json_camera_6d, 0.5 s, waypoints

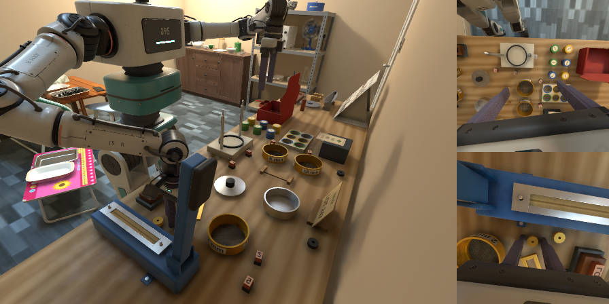R -135 209 625, -5 85 52, -84 -32 44, 44. L 153 -282 915, -5 85 52, 38 -46 80, 128. Base. Camera 524, 5 -85 -52
{"right": {"position": [-0.135, 0.209, 0.625], "rotation": [-0.537, 0.415, -0.735, -0.842, -0.318, 0.436], "gripper": 0.044}, "left": {"position": [0.153, -0.282, 0.915], "rotation": [-0.922, -0.243, 0.302, 0.384, -0.464, 0.799], "gripper": 0.128}, "base": [0.000, 0.000, 0.000]}

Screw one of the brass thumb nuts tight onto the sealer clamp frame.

{"right": {"position": [-0.136, 0.209, 0.625], "rotation": [-0.537, 0.415, -0.735, -0.842, -0.318, 0.436], "gripper": 0.019}, "left": {"position": [0.153, -0.282, 0.915], "rotation": [-0.922, -0.243, 0.302, 0.384, -0.464, 0.799], "gripper": 0.128}, "base": [0.000, 0.000, 0.000]}
